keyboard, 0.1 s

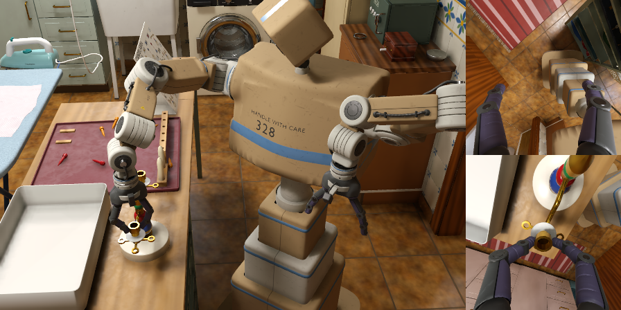R -274 910 953, 0 100 0, 92 1 40, 24, tips 0 -20 146, 0 20 146. L 246 854 912, 0 100 0, -85 0 53, 126, tips 0 75 146, 0 -74 147. Base. Camera 1894, -1 58 81, 100 1 0

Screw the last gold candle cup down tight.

R> e11 x15
